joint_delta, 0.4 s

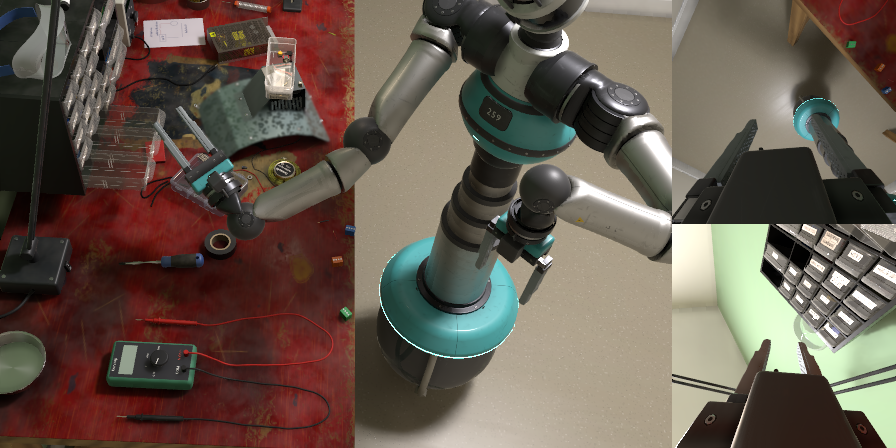R joints 57 -12 53 34 12 81 91, 528 -393 252, 1 -90 43, 96 -11 -27, 38. L joints 99 65 -80 120 103 -104 57, 331 230 246, 0 0 -100, 0 -100 0, 80. Torso joints 195. Camera 1071 483 1274, -47 -39 -79, -72 69 8

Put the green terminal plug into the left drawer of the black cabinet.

R448497445518432410448500
